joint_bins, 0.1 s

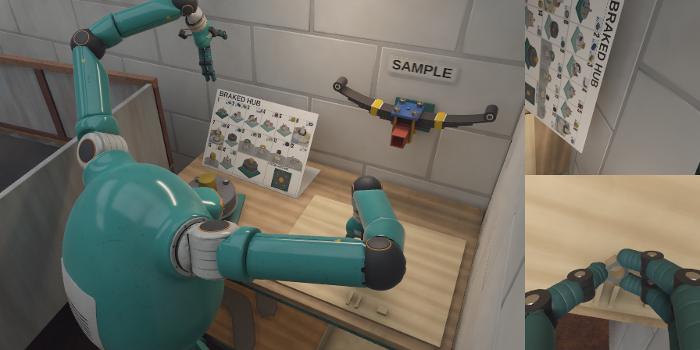R joints 82 84 -80 112 -87 78 -81, 416 -341 92, 1 -4 -100, 59 -81 4, 8, tips 0 -12 145, 12 12 146, -12 13 146. L joints 149 81 -118 88 -72 80 57, 517 356 439, 48 10 -87, 76 44 47, 126, tips 0 86 138, 12 -85 140, -12 -86 139. Torso joints 484. Base. Camera -316 -777 1010, 53 60 -61, 73 -68 -4

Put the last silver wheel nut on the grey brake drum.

131 121 130 136 127 132 142 0 128 128 128 128 128 128 128 128 128 128 128 128 128 128 128 128 255 128 128 128 128 128 128 128 128 128 128 128 128 128
